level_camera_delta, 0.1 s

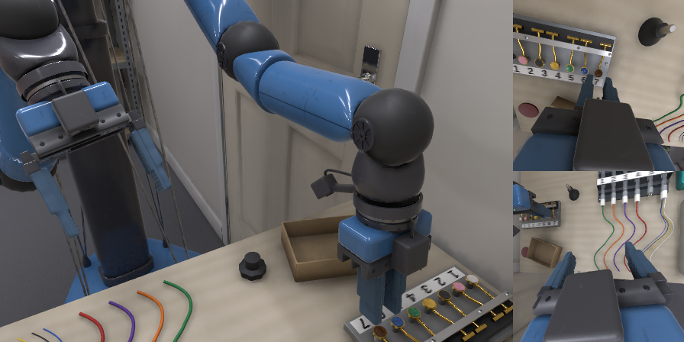R -152 240 333, 45 79 -41, -78 13 -61, 94. L 149 374 306, 8 99 -14, -88 0 -48, 21. Camera 443, 0 52 86, 100 0 0

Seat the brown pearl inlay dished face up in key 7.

R500500500 L491466516500500500500
